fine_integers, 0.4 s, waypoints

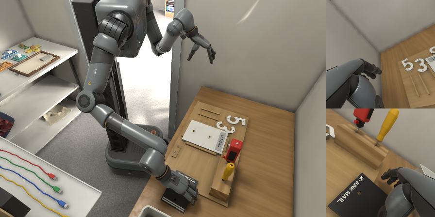R 386 -603 42, 8 8 -99, 94 -33 5, 96, tips 17 -22 117, 30 115 118, 6 116 120, -19 116 116. L 437 -29 324, 0 0 -100, -100 0 0, 96, tips 17 13 122, 29 -106 123, 6 -107 125, -18 -107 121. Base. Camera 350 -965 875, -8 70 -71, 99 12 1
38635,-60309,4168,-25409,-18086,-1660,9600,1682,-2198,11693,3006,11496,11814,560,11594,11963,-1890,11588,11592,43692,-2860,32409,-22212,22211,11,9600,1688,1264,12196,2906,-10598,12349,560,-10690,12459,-1799,-10702,12099,0,0,0

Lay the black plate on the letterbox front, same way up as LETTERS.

38723,-60207,3816,-25573,-17871,-1667,9600,1698,-2277,11657,3024,11546,11792,560,11563,11954,-1866,11531,11572,43689,-2790,32404,-22217,22210,4,9600,1688,1264,12196,2906,-10598,12349,560,-10690,12459,-1799,-10702,12099,-1,0,2
